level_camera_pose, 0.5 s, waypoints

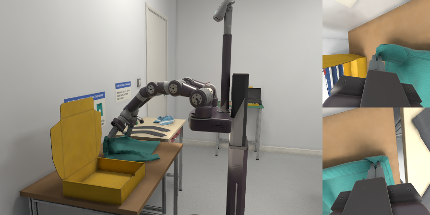R -251 513 1838, -23 97 6, 29 1 96, 5. L -333 450 1535, -50 70 -51, 37 71 60, 4. Base. Camera 580, 0 16 99, 100 0 0
R437628710477597506529501596005 L417613634450570449537571560004 B500500500

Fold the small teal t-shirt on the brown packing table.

R437629710476597507529500596007 L417614633449570450536570562000
